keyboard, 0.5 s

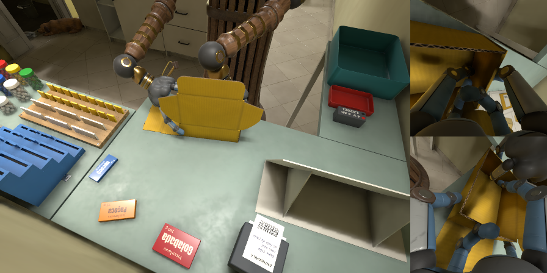R -54 620 562, 80 56 -23, -30 3 -95, 148, tips 0 -60 175, 90 0 179, 0 107 177, 26 0 113. L 137 621 501, 41 89 -18, 62 -12 78, 34, tips 0 23 181, 22 -3 183, 6 -30 185, 24 1 115. Base. Camera 1463, 1 82 58, 100 -1 0

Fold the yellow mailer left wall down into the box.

R> x11 thumb 0 -15 2 middle 5 -2 2 L> d2 f24 s1 x13 thumb 0 0 -4 ring 3 -2 0
